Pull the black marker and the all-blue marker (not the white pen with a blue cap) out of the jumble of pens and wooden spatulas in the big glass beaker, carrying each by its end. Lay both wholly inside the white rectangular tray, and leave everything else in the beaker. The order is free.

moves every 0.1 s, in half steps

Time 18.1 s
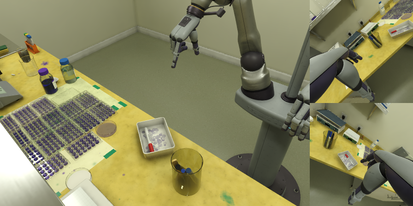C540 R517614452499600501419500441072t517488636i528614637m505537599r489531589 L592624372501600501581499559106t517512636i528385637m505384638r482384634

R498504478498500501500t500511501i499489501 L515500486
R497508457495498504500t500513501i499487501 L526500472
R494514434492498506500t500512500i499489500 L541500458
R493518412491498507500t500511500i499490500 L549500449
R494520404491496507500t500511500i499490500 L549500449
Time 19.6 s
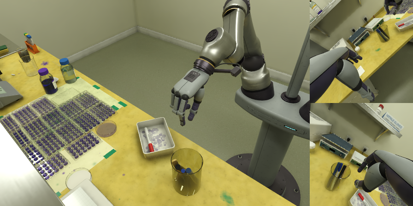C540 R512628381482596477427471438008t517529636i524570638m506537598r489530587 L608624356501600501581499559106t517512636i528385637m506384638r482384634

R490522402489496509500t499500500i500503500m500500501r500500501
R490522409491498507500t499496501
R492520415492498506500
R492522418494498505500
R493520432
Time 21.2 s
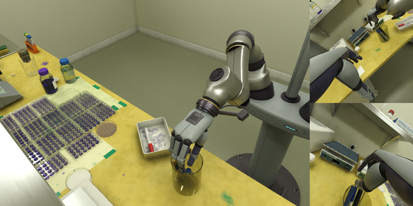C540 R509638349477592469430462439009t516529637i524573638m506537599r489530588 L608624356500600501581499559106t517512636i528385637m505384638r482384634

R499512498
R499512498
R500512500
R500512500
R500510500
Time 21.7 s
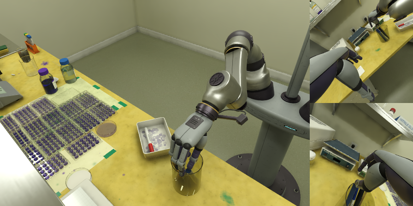C540 R509641349477592469431462439009t516529637i524573638m506537599r489530588 L608624356500600501581499559106t517512636i528385637m506384638r482384634

R500510500
R500510500
R498510501
R498510501
R500498500t500498501
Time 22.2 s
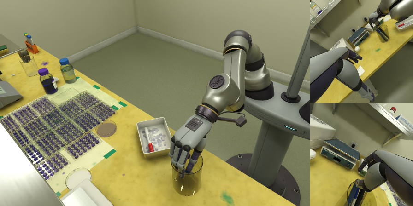C540 R508643349477592468431462439007t517532636i524573638m505537599r489530588 L608624356500600501581499559106t517512636i528385637m505384638r482384634

Rt500497501
Rt500497501
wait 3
R500502500t500498500
hold
R501502504
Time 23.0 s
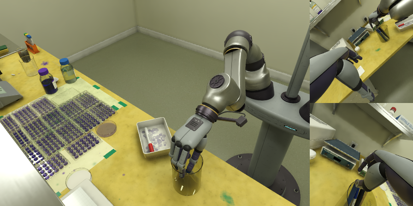C540 R509643349477592469431462439008t517530637i524573638m505537599r489530588 L608624356500600501581499559106t517512636i528385637m506384638r482384634

R503498510502500499500
R508496517505500496500
R513494523506500495500t500497500
R515492529508500494500t499496501
R517494532509500493500t499495501
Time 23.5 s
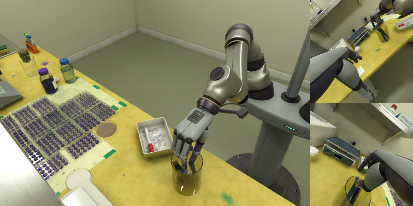C540 R511641355481594473429468437008t517531636i524573638m505537599r489530588 L608624356500600501581499559106t517512636i528385637m505384638r482384634

R517498532509500493500
R515502529509500495500
R509504518508500497500t499495501
R506506511
R502506506
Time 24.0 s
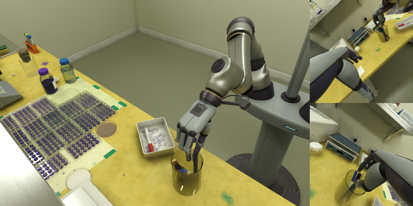C540 R515641361484596479428474436008t517530637i524573638m506537599r489530588 L608624356500600501581499559106t517512636i528385637m506384638r482384634

R498506501502500499500t499495501
hold
Rt499495501
hold
Rt498495501
hold
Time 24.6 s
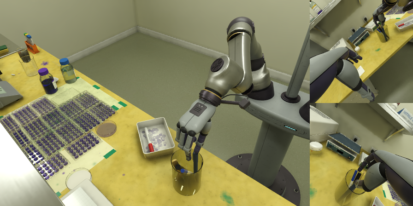C540 R515640362485597479428475436010t517529637i524573638m506537599r489530588 L608624356500600501581499559106t517512636i528385637m505384638r482384634

R499508496
R498508494
R498508491
hold
R498504494t499496500
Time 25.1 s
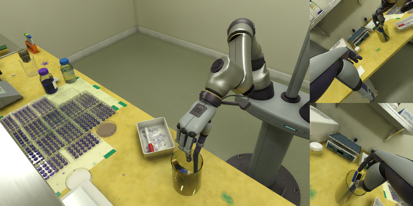C540 R515640361485597479428475436010t516529637i524573638m506537599r489530588 L608624356500600501581499559106t517512636i528385637m505384638r482384634

R498498497
R500492497502500503500
R502486499505502506500t500499500
R506490501514502512500t501502500
R510498503523502517500t501503500
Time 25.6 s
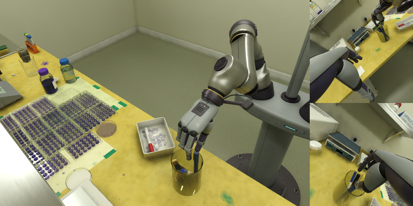C540 R515639361480597485428475435013t516526637i524573638m506537599r489530588 L608624356500600501581499559106t517512636i528385637m505384638r482384634

R512502503526502520500t501503500
R512502503526504520500
R511502504528504519500t500501500
R512506503528502519500
R511506504526502520500
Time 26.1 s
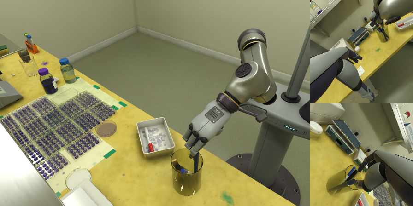C540 R517639363462592510431479431010t517529637i524573638m506537599r489530588 L608624356501600501581499559106t517512636i528385637m505384638r482384634

R512506503526504520500
R510504503523504517500
R510504503522502516500
R506502501515502509500
R500502500
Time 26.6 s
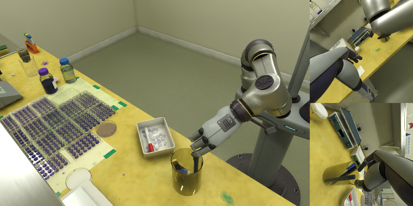C540 R519639364450582528432483429010t517529637i524573638m506537599r489530588 L608624356501600501581499559106t517512636i528385637m506384638r482384634

hold
hold
hold
R498508501
R498516504500498500500
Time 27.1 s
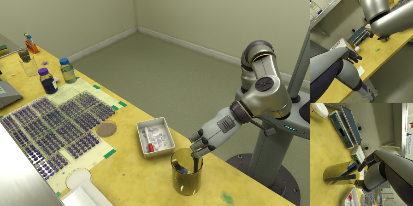C540 R519641365450582528432483429010t517529637i524573638m506537599r489530588 L608624356500600501581499559106t517512636i528385637m505384638r482384634

R498520504
R498520501
R499520498
R500516500
hold
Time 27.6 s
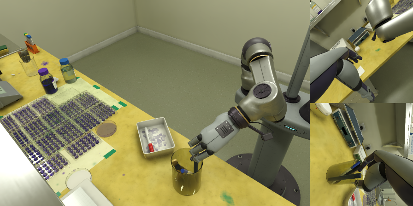C540 R519646365449582528433483428010t517529637i524573638m506537599r489530588 L608624356500600501581499559106t517512636i528385637m506384638r482384634

hold
R500500500
Rt500506500i500496500
hold
Rt500505500i500496500
Rt500505500i500496500
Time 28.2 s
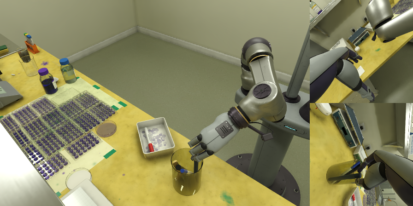C540 R519646365449582528433483428002t517535637i524568638m505537599r489530588 L608624356500600501581499559106t517512636i528385637m506384638r482384634

Rt500505500i500496500
Rt500505499i500496500
Rt500506499i500496500
Rt500505499i500497499m500499499r500500499
Rt501509497i500493497m500498495r500499496
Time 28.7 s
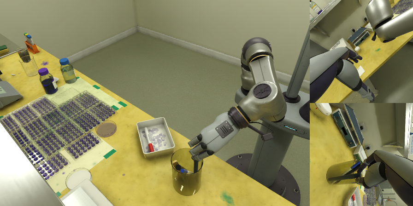C540 R519646365449582528433483428000t517537637i524565638m506537599r489530588 L608624356500600501581499559106t517512636i528385637m506384638r482384634

Rt501514495i499488495r500498495
Rt501514495m500498495r500499495
Rm500498495r500499495
Rm500498495r500499495
Rm500498495r500499495
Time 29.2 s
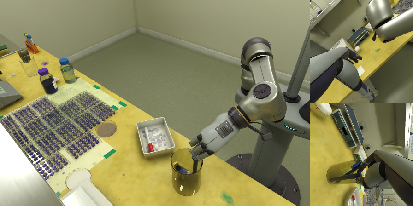C540 R519646365449582528433483428000t516538636i524564637m505535594r489528579 L608624356500600501581499559106t517512636i528385637m506384638r482384634

Rt501509498i499493498m500498495r500499495
Rt501506499i500496499m500498495r500499495
R500494500498500501500m500498495r500500496
R500482500497500502500m500498495
R498462501492500503500m500499495r500501499
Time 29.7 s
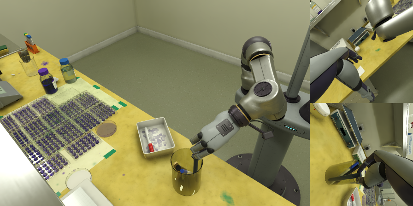C540 R519643365448582527433481429000t516538637i524565638m506534589r489528573 L608624356500600501581499559106t517512636i528385637m505384638r482384634

R498442501489500506500m500499495
R501428507488500507500m500499495
R505418514486500508500
R509410521486500508500
R514402525486500508500
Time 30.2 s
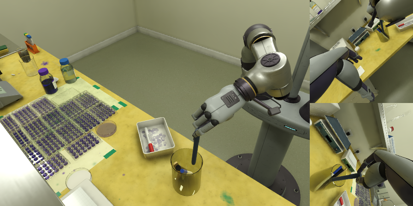C540 R520621368443580516435467432000t516538637i524565638m505533585r489528573 L608624356500600501581499559106t517512636i528385637m506384638r482384634

R506414534485504504500
R488444540482508494500
R475474542482510484500
R466496544483512475500
R462508542485514471500
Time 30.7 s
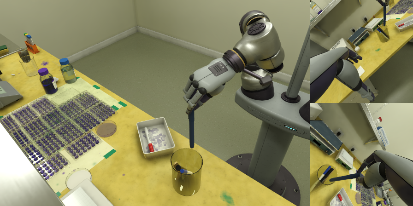C540 R515611379455589507424467444000t516538637i524565638m506533585r489528573 L608624356500600501581499559106t517512636i528385637m506384638r482384634

R462510542485514474500
R462510542485514474500i499494498m500499498
R460510543485514474500m500499497
R462512542485514471500t501508498i499493498m500499496r500500499
R462512545485514471500m500500496r500500498
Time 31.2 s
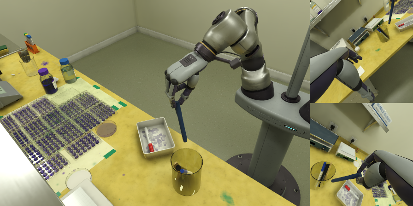C540 R505615390481598498411482459000t516538637i524565638m506532583r489528572 L608624356500600501581499559106t517512636i528385637m506384638r482384634

R462514545484514472500m500500496
R462518545485514474500i499492497
R463524547485514474500
R464530545484514472500
R467536546484514472500t502509497r500500499
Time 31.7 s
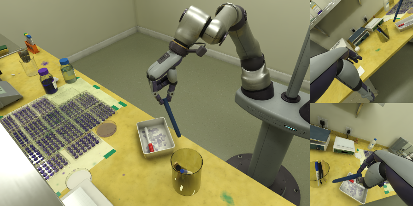C540 R495622402506598484404501473000t516538637i524564638m506532580r489528571 L608624356500600501581499559106t517512636i528385637m506384638r482384634

R470544546485512474500
R471550548485514474500i499491497
R471562548485514471500t503510497i499489496m500500498
R474568548485514471500t503511497
R476568547485514474500t503512497i499488496
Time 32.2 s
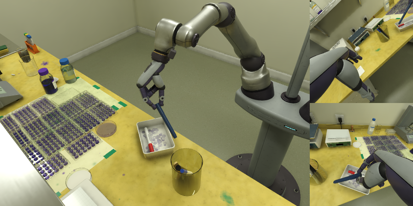C540 R489638414528590467404524484000t516539637i524565638m506532580r489528571 L608624356500600501581499559106t517512636i528385637m505384638r482384634

R477570548485514474500t503513496i499487495
R477568546485512474500
R479556539486510478500
R487538525492508486500
R494520515497506492500
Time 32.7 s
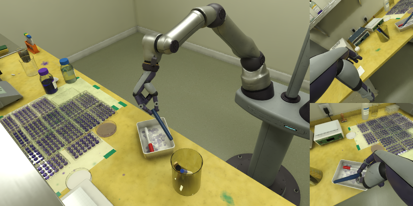C540 R484652424540579454409540489000t516539637i524564638m506533580r489528571 L608624356500600501581499559106t517512636i528385637m506384638r482384634

hold
hold
hold
hold
hold
R500514497500504500500
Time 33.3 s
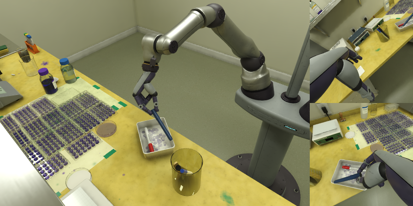C540 R484653424540579454409541490000t516539637i524564638m506533579r489528571 L608624356500600501581499559106t517512636i528385637m506384638r482384634

R502530496500512500500
R505544496500518500500
R505552496504516502500
R501552502514502502500
R499544506522490503500
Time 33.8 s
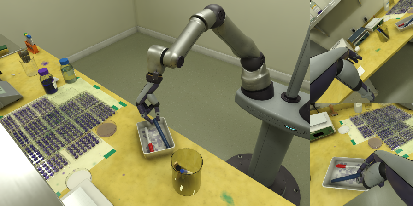C540 R485666424536583456408540500000t516539637i524564638m506533579r489528571 L608624356500600501581499559106t517512636i528385637m506384638r482384634

R499532506529486505500
R502524503533486507500
R503520500533486507500
R504516499532488508500
R506516498529490505500
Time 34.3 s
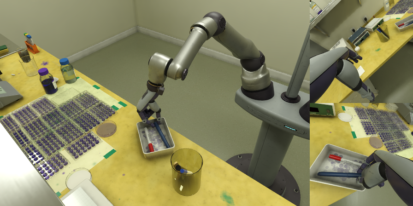C540 R486672426534593487406534500000t516539637i524564638m505533579r489528571 L608624356501600501581499559106t517512636i528385637m506384638r482384634

R506518501524492504500
R503512500512496503500
R503504500504498502500
hold
R500500500
Rt503510497i499490496
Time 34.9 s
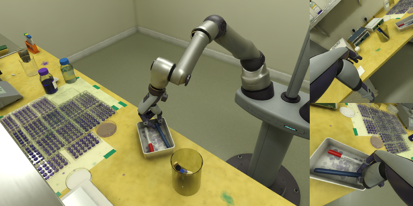C540 R486674426532595496405532499000t516539637i524564638m505532579r489528571 L608624356500600501581499559106t517512636i528385637m506384638r482384634

Rt501503499i500497499m500500499
Rt500499500i500501500m500500501
Rt500499500i500501500m500500501
Rt500499500i500502500m500500499
Rt500498500i500502500m500500499
Rt500497500i500502500
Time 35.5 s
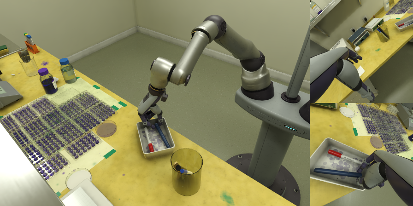C540 R486674426532595496405532499000t515536637i524567638m506532579r489528571 L608624356500600501581499559106t517512636i528385637m506384638r482384634

Rt500498500i500501500
R500498500i500499500
R499488498i500499500
R497474500t501499500m500500505r500500505
R496454495i500501500m500502510r500501510
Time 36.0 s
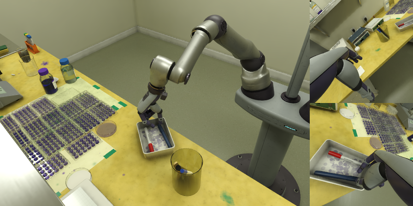C540 R486671426532595496405532500000t516534637i524567638m506532580r489528572 L608624356500600501581499559106t517512636i528385637m506384638r482384634

R497438490500496503500t501497500i500503500m500502510r500501512
R505428471496490508500t500495500i500505500m500503510r500502510
R513424452494486512500t500496500m500502509r500502507
R518424438494482518500m500502507r500501504
R520426434492480519500i500501500m500501504r500501503
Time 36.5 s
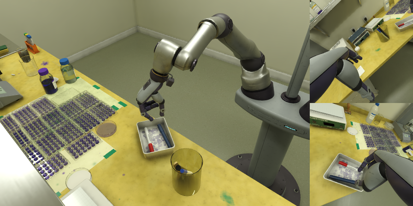C540 R487652416523597495403523489008t516529637i524572638m506536596r489530587 L608624356501600501581499559106t517512636i528385637m506384638r482384634

R520432428490480520500
R521442423490478523500m500500501
R520456421490478526500
R519466420488480527500
R519478420488480527500
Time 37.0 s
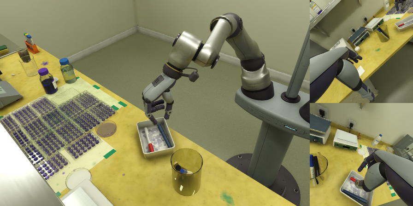C540 R492637395503599489405499468009t516529637i524573638m506536598r489531588 L608624356501600501581499559106t517512636i528385637m505384638r482384634

R520484418488480527500
R521486416488480527500
R519490417490482526500
R519498417491484525500
R519508414492484522500
